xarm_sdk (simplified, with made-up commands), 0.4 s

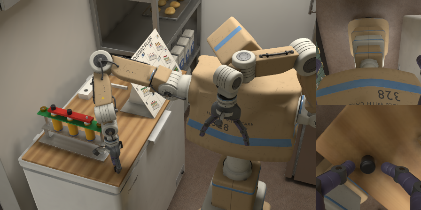R 193 -493 39, 0 0 -100, -72 -70 0, 35, tips 0 -26 146, 0 25 147. L 284 -10 434, 0 0 -100, 0 -100 0, 126, tips 0 75 146, 0 -74 147. Base. Camera 1286 194 1390, -72 -31 -63, -36 93 -5
right.set_servo_cartesian([192.6, -492.9, 39.2, -180.0, 0.3, -45.8])
right.set_gripper_position(233)
right.move_thumb(0.0, -26.1, 146.2)
right.move_index(0.0, 25.1, 146.8)
left.set_servo_cartesian([284.0, -10.4, 434.1, -179.8, 0.1, 0.0])
left.set_gripper_position(850)
left.move_thumb(0.0, 74.6, 146.0)
left.move_index(0.0, -74.1, 146.5)
base.move(0.0, 0.0, 0.0)

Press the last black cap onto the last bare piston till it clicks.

right.set_servo_cartesian([192.6, -492.0, 34.2, -180.0, 0.1, -45.9])
right.set_gripper_position(195)
right.move_thumb(0.0, -21.1, 146.2)
right.move_index(0.0, 20.1, 146.8)
left.set_servo_cartesian([284.0, -10.2, 434.2, -179.8, 0.1, 0.0])
base.move(0.2, 0.0, 0.0)
